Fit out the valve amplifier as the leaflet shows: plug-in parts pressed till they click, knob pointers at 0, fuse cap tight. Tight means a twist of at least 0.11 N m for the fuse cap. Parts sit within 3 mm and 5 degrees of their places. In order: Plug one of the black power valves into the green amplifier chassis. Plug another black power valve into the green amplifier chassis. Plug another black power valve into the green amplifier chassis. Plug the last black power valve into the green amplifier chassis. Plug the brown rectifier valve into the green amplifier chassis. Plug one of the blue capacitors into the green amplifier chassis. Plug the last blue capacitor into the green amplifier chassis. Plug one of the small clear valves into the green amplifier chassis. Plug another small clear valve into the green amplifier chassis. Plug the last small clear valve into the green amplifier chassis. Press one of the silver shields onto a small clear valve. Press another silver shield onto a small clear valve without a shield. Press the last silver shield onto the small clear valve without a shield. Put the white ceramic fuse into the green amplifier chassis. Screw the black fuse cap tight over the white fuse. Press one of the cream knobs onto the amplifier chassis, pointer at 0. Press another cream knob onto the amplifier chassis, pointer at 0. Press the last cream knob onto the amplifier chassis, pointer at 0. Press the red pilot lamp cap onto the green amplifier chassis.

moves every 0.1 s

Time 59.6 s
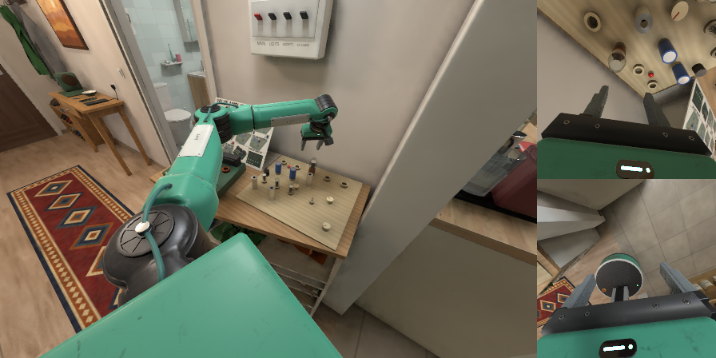C540 R625579263501600500562499421110e640562180 L548602421497593538400499494061e457552375 E552540

L526514498
L509513499
L500507499
hold
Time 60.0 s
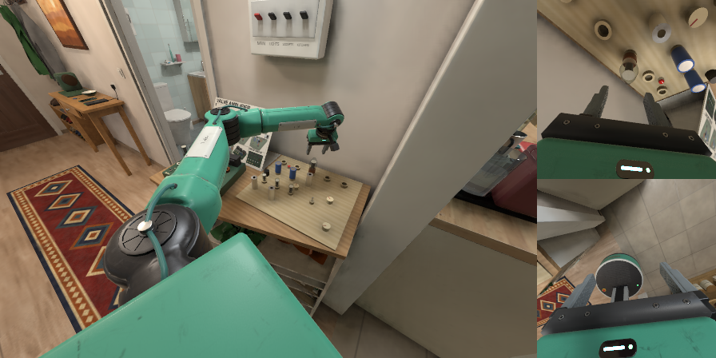C540 R624579263501600500562499421110e640562180 L553606421498593538400500496061e463554376 E552540

L499499499
hold
L500500499
L500505499
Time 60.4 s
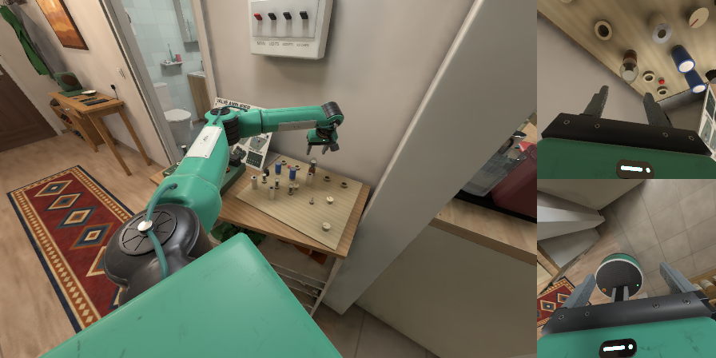C540 R625579263501600500562499421110e640562180 L553607421498593538400500495061e463554376 E552540

L500511500
L499520500
L500526499
L499530499
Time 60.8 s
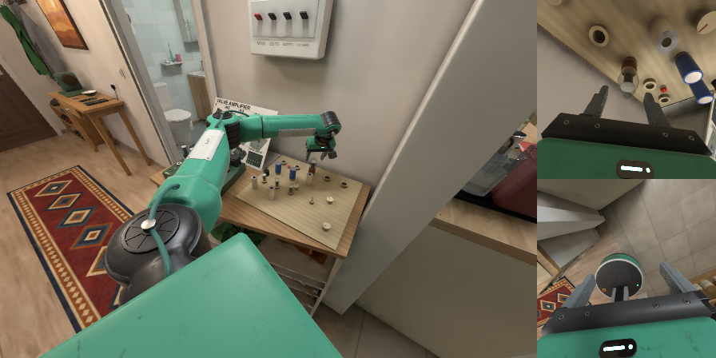C540 R625579263501600500562499421110e640562180 L553616421498593538400500495061e463557376 E552540

L500529499
L500528499e504508499
L500526498
L500520498
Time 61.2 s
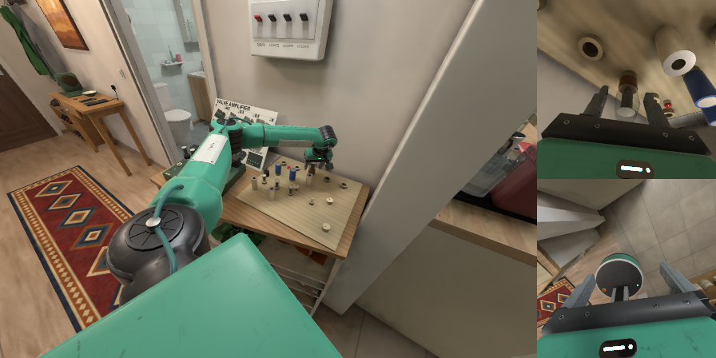C540 R624580263501600500562499421110e640562180 L553629421498593538400500495061e464562376 E552540

L500514499
L500506500
L499502499
hold
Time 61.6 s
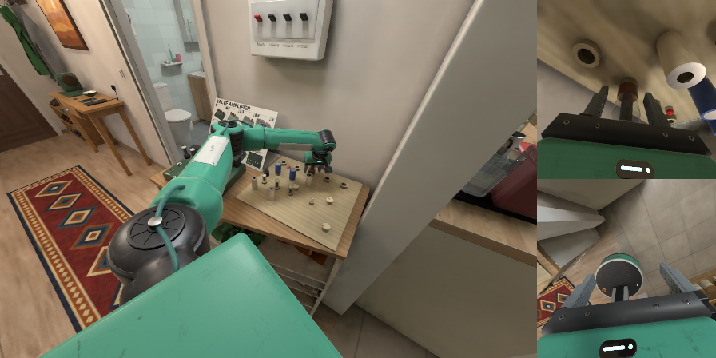C540 R624580263501600500562499421110e640562180 L553632421498593538400500495061e465564375 E552540

hold
L500499499500500500496
hold
L500499499500500500496
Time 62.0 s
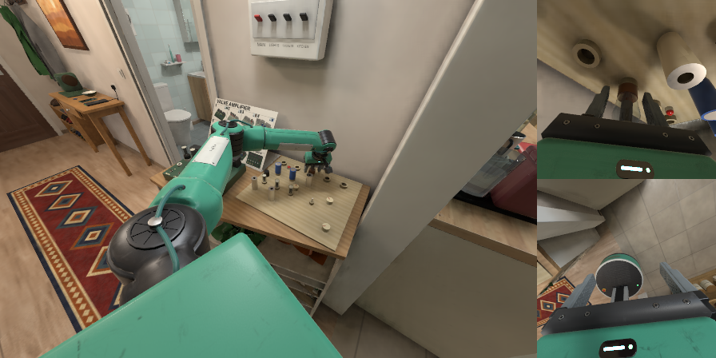C540 R624580263501600500562499421110e640562180 L553632421498593538400500495052e465564375 E552540

hold
L499498499500500500496
hold
L499498499500500500496
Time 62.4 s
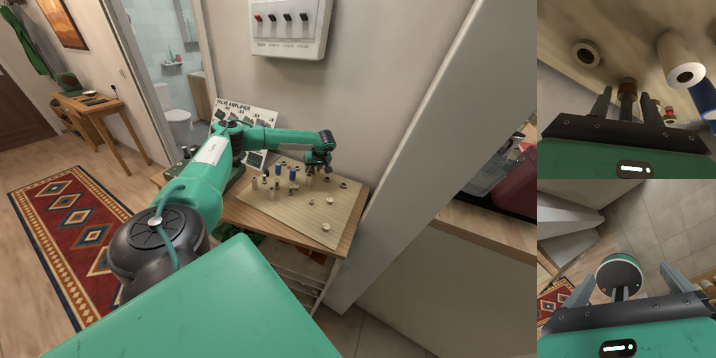C540 R624580263501600500562499421110e640562180 L553632421498593537400500495044e465564375 E552540

hold
L500499499500500500496
hold
L500499499500500500496
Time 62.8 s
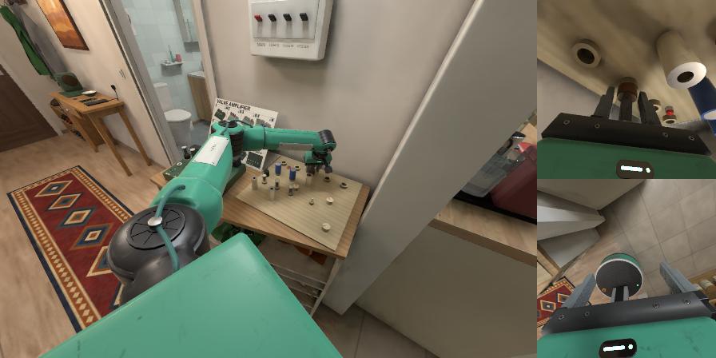C540 R624580263501600500562499421110e640562180 L553632421498593537400500495039e465564375 E552540

hold
L499498499
L499493498501500499496
L500486498
L500477499500500500500
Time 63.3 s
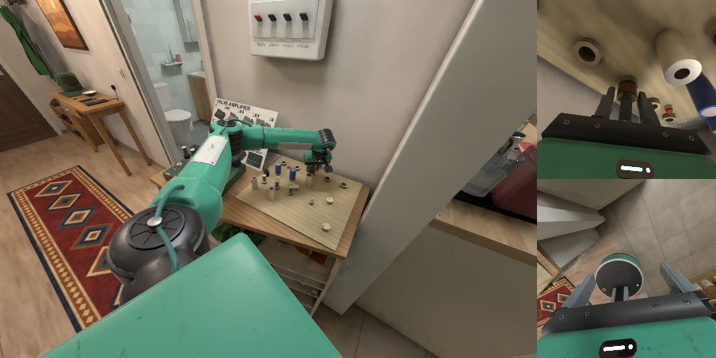C540 R624580263500600500562499421110e640562180 L553630421499593538400501495039e464563375 E552540

L500472499
L500475499
L499482498
L499490498
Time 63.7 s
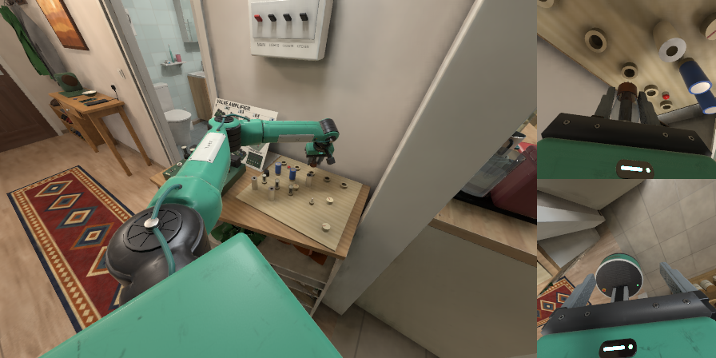C540 R624580263501600500562499421110e640562180 L553621421498593538400500495039e463560376 E552540

hold
hold
L498492499
L492484499
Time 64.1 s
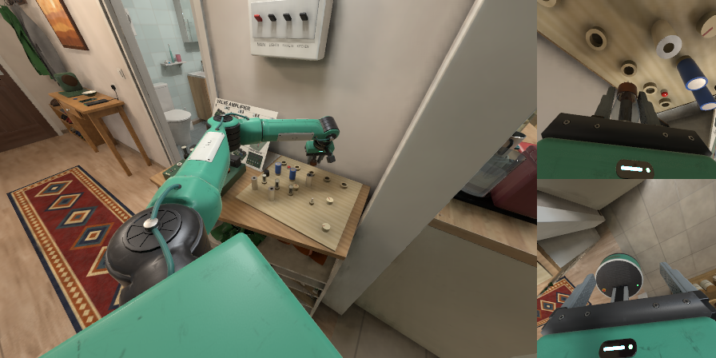C540 R624580263500600500562499421110e640562180 L552618421498593537400500496039e463559376 E552540

L478476498
L462472496500499500500
L448474495500498500500
L440478495500497500500
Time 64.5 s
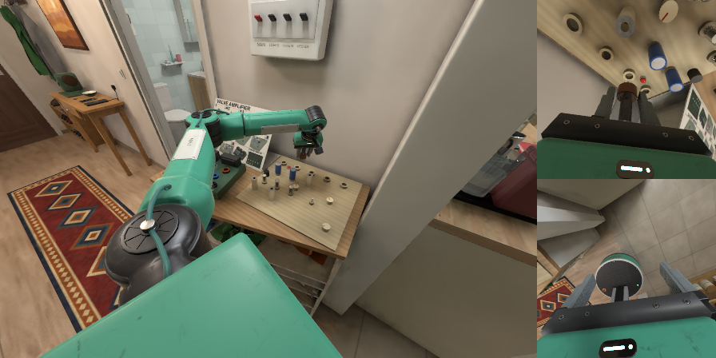C540 R624580263500600500562499421110e640562180 L535608420498593538400500494039e449556375 E552540

L436484495500497500500
L434489495500497501500
L434493495499496501500
L434495494499496500500
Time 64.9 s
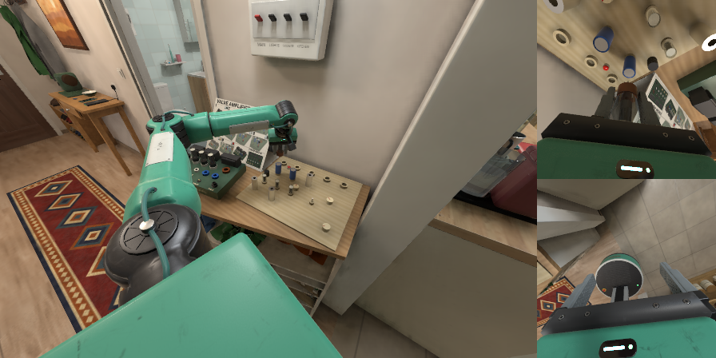C540 R625580263500600500562499421110e640563180 L509604418496593537401500489039e425556368 E552540

L434497494500496500500
L433498494500496500500
L433498494500496501500e453504469
Re499502502 L434498494500497501500e456508466
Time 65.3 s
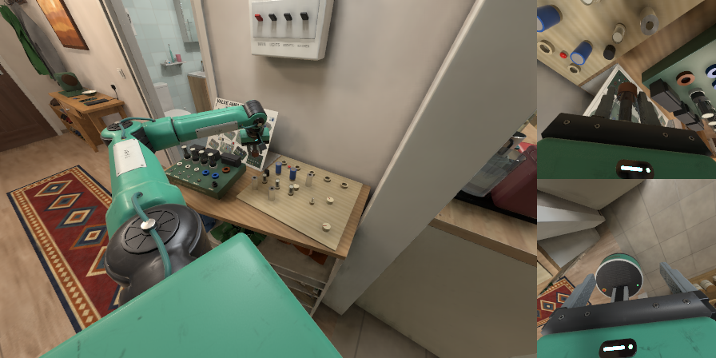C540 R625579263500600500562499421110e640562180 L481603417494593537401500484039e403555356 E552540

L435499494500497500500
L436499495500497500500
L441499495
L451500495500498500500e476506470
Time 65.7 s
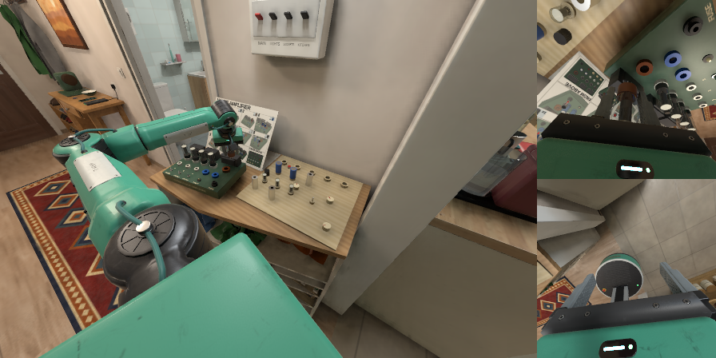C540 R625579263501600500562499421110e640562181 L456603415493593537402500481039e387558340 E552540

L469507496
L484515498
L494517499500500501500
L498514499
